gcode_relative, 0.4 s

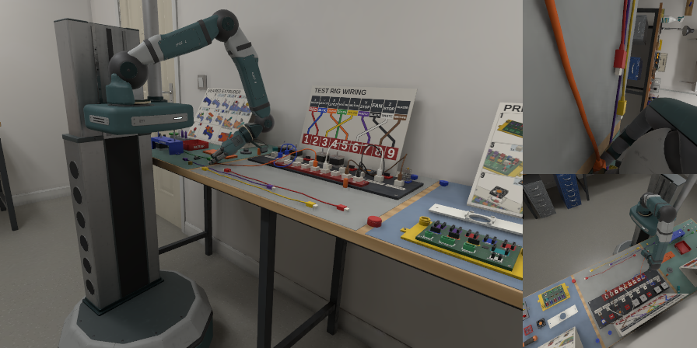R 182 245 12, -74 -19 -64, 24 -97 1, 0, tips 14 38 125, 15 62 127, 6 44 74. Base. Camera 1022 -576 297, -58 77 -27, 79 61 3

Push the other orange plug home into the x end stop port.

G91 G1 X0.4 Y0.1 Z7.8
M100 (thumb) 1.6 11.8 -4.9
M100 (index) 2.7 -12.8 -6.0
M100 (middle) 0.1 0.1 -4.0
